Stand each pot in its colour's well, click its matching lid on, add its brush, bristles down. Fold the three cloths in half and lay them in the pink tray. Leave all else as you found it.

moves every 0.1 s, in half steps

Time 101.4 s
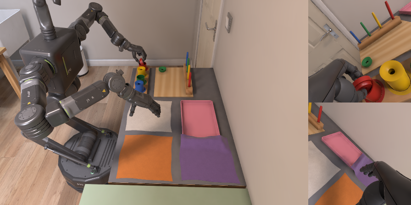C542 R479668422500600500599500512096t515488623i521606624m504606625r487607622l472604602e390630373 L465698583521598502403521491014t515470624i524442625m506438626r490460566l479461560e385629639

Li500506500
Li500505500
Lt500497499i500502499m500502499
Lt500492498i499502498m500504498r500500499l500500499
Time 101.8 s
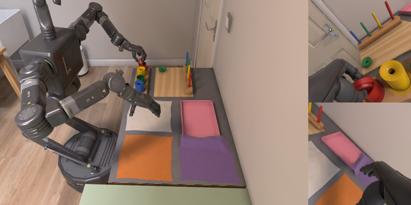C542 R479668422500600500599500512096t515488623i521606624m504606625r487607622l472604602e390630373 L465698583521598502403521491013t515470624i524446626m506438625r490460566l479461560e385629639

Lt500490497i499502498m500504498r500500497l501500497
Lt500494499i499502499
Lt501495499i499503499r500500497l501500497
Lt501495499m500503499r500500497l500500497
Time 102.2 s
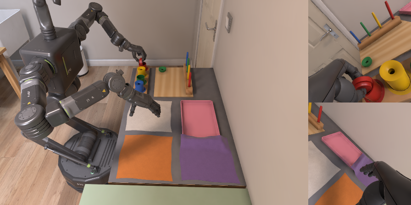C542 R479668422500600500599500512096t515488623i521606624m504606625r487607622l472604602e390630373 L464698583521598502403521491007t515466624i523447625m506440624r490460563l479461557e385629639

Lt501493498i499504499r500500497
Lm500503499r500500497l500500498
Lt501492498m500503499r500500497l500499498
L500496500i500505498l500499498
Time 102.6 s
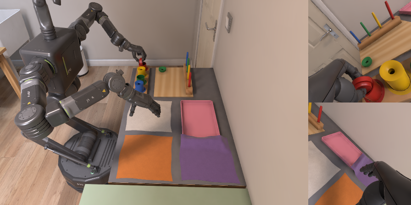C542 R479668422500600500599500512096t515488623i521606624m504606625r487607622l472604602e390630373 L464698583521598502403521491006t515465623i523447625m506441624r491460559l479460553e385629639

L500492500m500503499r500499498l500499498
L500488500t501491498m500504499
L500486498i499504499r499499499l500499499
L500486498t501490497r499499499l500499499
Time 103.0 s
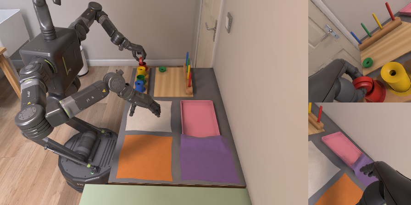C542 R479668422500600500599500512096t515488623i521606624m504606625r487607622l472604602e390630373 L465696583521598502403521491006t515465624i524447625m507441624r490459557l478459552e385628639

L498488500
L498492500i499505498r500499499
Lm499504498r500498499
hold
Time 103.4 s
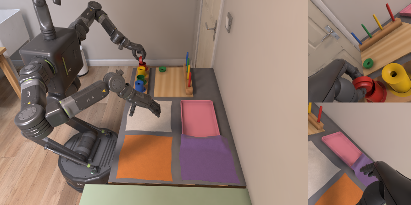C542 R479668422500600500599500512096t515488623i521606624m504606625r487607622l472604602e390630373 L465695583521598502403521491006t515465624i524447625m506441624r490458556l478459551e385627639

hold
L500484500
L504470499
L513462494
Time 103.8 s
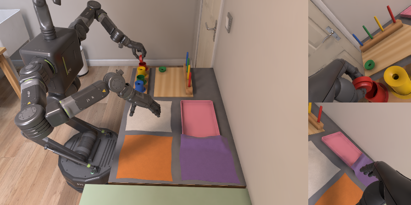C542 R479668422500600500599500512096t515488623i521606624m504606625r487607622l472604602e390630373 L465691583521598502403521491006t515465624i524447625m506442624r490457556l478459551e384626639

L526462487
L554470477
L575482466
L583496457499502496500e577626466
